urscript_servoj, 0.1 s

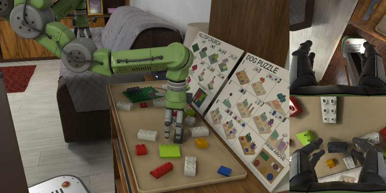R joints 39 -15 55 56 140 119 57, 392 -450 45, 0 0 -100, 72 69 0, 76, tips 19 -46 146, 18 46 146, -18 46 146, -18 -46 147. L joints 22 -39 85 68 64 -153 133, 392 320 190, 0 0 -100, 0 -100 0, 126, tips 18 74 147, 18 -74 147, -18 -74 147, -18 74 147. Torso joints 741. Base. Camera -147 -1058 523, 52 75 -41, 83 -56 0
servoj([0.6814, -0.2545, 0.9546, 0.9827, 2.4380, 2.0772, 0.9883]) # right
rq_move(102) # right
set_thumb([0.019, -0.046, 0.146]) # right
set_index([0.018, 0.046, 0.146]) # right
set_middle([-0.018, 0.046, 0.146]) # right
set_ring([-0.018, -0.046, 0.147]) # right
servoj([0.3754, -0.6754, 1.4909, 1.1871, 1.1195, -2.6676, 2.3145]) # left
rq_move(0) # left
set_thumb([0.018, 0.074, 0.147]) # left
set_index([0.018, -0.074, 0.147]) # left
set_middle([-0.018, -0.074, 0.147]) # left
set_ring([-0.018, 0.074, 0.147]) # left
set_torso([0.741])
set_base([0.000, 0.000, 0.0000])

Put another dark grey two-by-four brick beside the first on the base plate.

servoj([0.6807, -0.2498, 0.9429, 0.9813, 2.4445, 2.0652, 0.9959]) # right
rq_move(101) # right
set_thumb([0.019, -0.045, 0.146]) # right
set_middle([-0.018, 0.045, 0.146]) # right
set_ring([-0.018, -0.046, 0.146]) # right
servoj([0.3754, -0.6753, 1.4923, 1.1852, 1.1201, -2.6682, 2.3154]) # left
set_base([0.000, 0.000, 0.0002])
